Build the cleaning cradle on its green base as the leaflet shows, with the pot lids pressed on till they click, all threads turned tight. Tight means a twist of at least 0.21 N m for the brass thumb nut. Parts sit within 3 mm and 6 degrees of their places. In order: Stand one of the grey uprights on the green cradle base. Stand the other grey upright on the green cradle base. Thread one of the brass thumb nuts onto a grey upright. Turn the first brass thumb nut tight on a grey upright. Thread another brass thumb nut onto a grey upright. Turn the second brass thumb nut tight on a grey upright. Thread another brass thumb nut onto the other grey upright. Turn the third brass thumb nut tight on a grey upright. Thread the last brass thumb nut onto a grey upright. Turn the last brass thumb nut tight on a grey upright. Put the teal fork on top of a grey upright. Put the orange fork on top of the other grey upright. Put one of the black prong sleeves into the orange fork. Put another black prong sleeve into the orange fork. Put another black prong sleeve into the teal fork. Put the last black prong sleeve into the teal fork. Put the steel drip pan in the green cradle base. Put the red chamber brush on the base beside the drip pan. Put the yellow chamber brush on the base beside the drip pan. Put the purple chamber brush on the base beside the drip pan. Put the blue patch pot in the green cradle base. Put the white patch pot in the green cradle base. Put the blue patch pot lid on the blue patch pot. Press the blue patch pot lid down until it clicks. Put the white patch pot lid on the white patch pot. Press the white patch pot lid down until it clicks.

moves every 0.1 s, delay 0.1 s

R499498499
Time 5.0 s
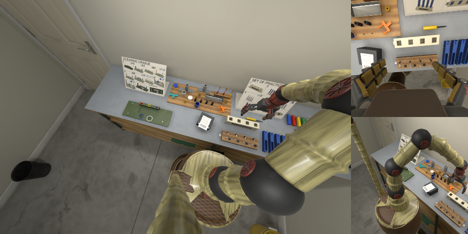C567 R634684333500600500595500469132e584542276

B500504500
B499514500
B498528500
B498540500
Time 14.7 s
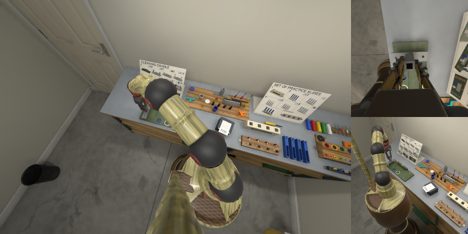C567 R437718369500600499526501597029e491582307

R500512501
R500512500
R501513499501500501500
R501514498
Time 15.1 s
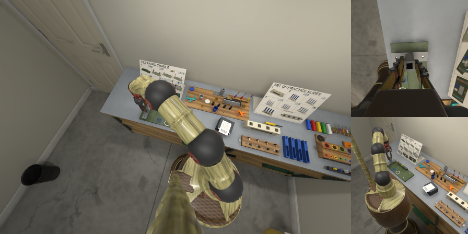C567 R437723370501600499527501596029e490586308

R501509498
hold
hold
R501499499500500500517
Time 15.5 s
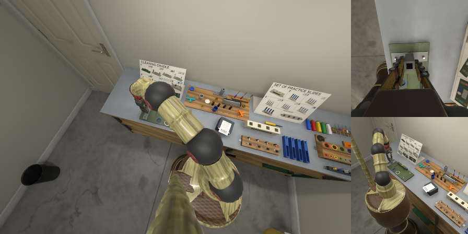C567 R437727370500600500527500596029e489589309

hold
hold
hold
hold
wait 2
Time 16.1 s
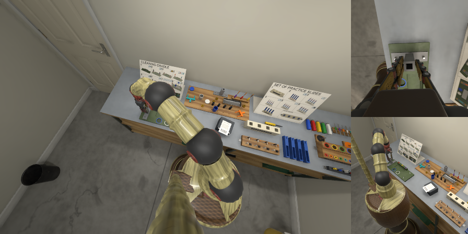C567 R437728370500600500527500596043e489589309

hold
R502495498
R506480500
R512464502
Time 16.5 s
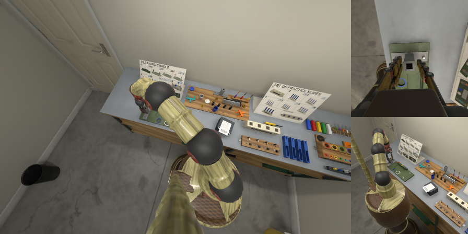C567 R437727370500600500527500596047e489589309

R527455507
R544458511
R556466515
R562475517
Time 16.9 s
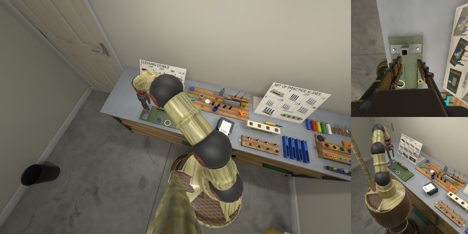C567 R450710374499600500527500596047e501573308

R565484518
R565489518
R566493518
R567495517
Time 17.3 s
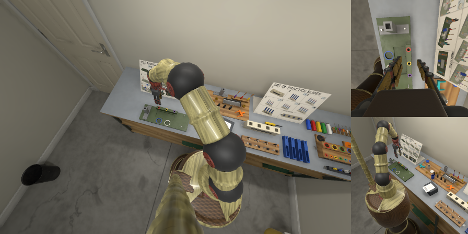C567 R472705380499600500527501596047e511568309

R568497518
R567497518
R567497518
R566497518
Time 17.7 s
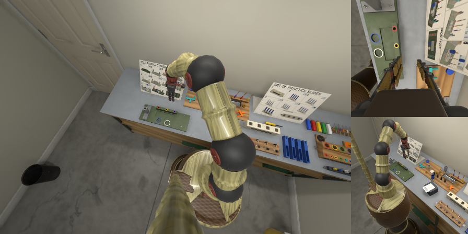C567 R502704389499600499527501596047e529565314

R567498518
R567498518
R567498518
R566497518
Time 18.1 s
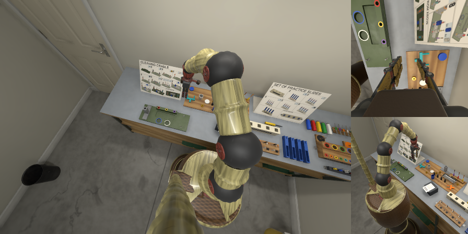C567 R526704395499600499527501596047e539566317

R566497518
R567498518
R567498517
R567497518501500500500
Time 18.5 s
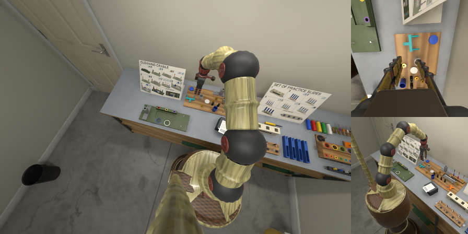C567 R553704403500600499527501596047e552569320

R566497518
R566498518
R566498518
R566498518
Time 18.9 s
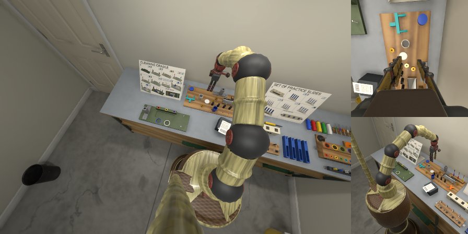C567 R583703411499600499527501596047e569577326

R565501517
R561507516
R548517512501500499500
R532524508
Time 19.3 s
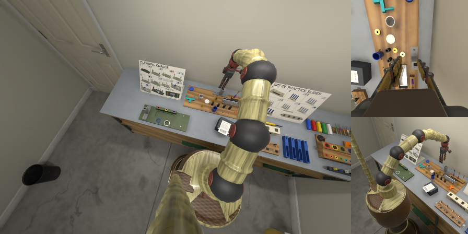C567 R606705418499600499527501596047e579586329

R514525502
R504519500
R499510498
hold
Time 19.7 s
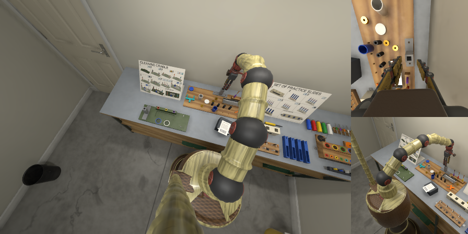C567 R614715420499600499527501596047e583596332

hold
hold
hold
hold
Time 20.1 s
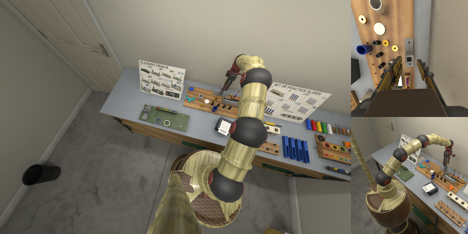C567 R614716420500600500527500596047e583596332

R500498499
R499498499
hold
hold
hold
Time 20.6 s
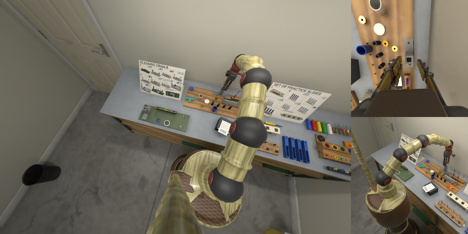C567 R614716420500600500527500596047e583596332

R501512497
R501525496500500500474
R500534496500500500500
R500529499
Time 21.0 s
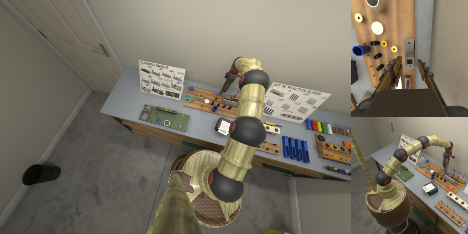C567 R614723420500600499527501596047e584600333

R500517498
R500505498
R501498498
hold
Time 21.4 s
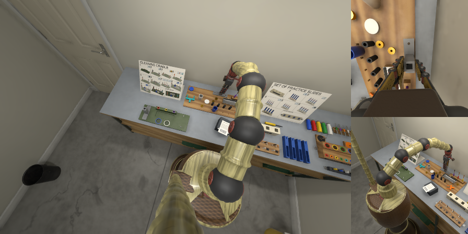C567 R614729420500600500527500596030e584605334

hold
hold
R497482496500502500500
R491466492500504500500
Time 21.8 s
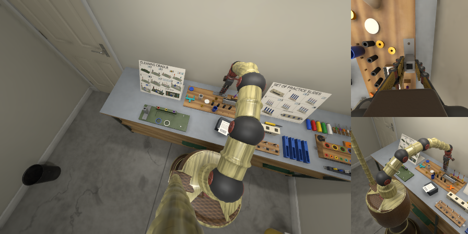C567 R614729420500600500527500596030e584605334

R478456483501510500500
R464461471500516500500
R453471463499521500500
R448480460499523500500
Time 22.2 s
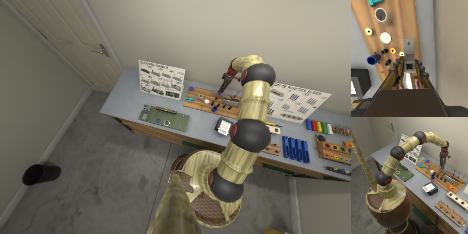C567 R603715412501600502543498590030e579588328

R446490458499525501500
R446493459499526501500
R446494458499526501500
R446494457499525501500
